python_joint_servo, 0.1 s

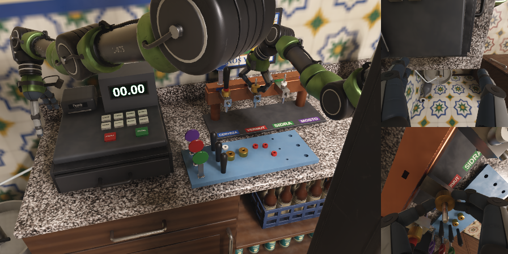R joints -6 28 77 23 -72 143, 682 -120 1076, -1 -1 -100, -75 -67 1, 24, tips 0 -21 127, 12 20 131, -12 21 131. L joints 35 63 24 -29 -116 -48, 581 627 1149, 0 0 -100, -99 12 0, 126, tips 0 75 145, 12 -74 147, -12 -74 147. Torso joints 825. Base. Camera -289 327 1687, 79 -15 -60, -21 -98 -4
right.servo_j([-0.100, 0.485, 1.342, 0.403, -1.262, 2.501])
right.gripper.move(0.024)
right.move_thumb(0.000, -0.021, 0.127)
right.move_index(0.012, 0.020, 0.131)
right.move_middle(-0.012, 0.021, 0.131)
left.servo_j([0.612, 1.099, 0.422, -0.498, -2.024, -0.838])
left.gripper.move(0.126)
left.move_thumb(0.000, 0.075, 0.145)
left.move_index(0.012, -0.074, 0.147)
left.move_middle(-0.012, -0.074, 0.147)
torso.move(0.825)
base.move(0.000, 0.000, 0.000)

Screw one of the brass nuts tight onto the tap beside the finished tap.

right.servo_j([-0.102, 0.476, 1.359, 0.401, -1.250, 2.522])
right.gripper.move(0.010)
right.move_thumb(0.000, -0.015, 0.124)
right.move_index(0.012, 0.013, 0.128)
right.move_middle(-0.012, 0.014, 0.128)
left.servo_j([0.613, 1.098, 0.423, -0.498, -2.023, -0.839])
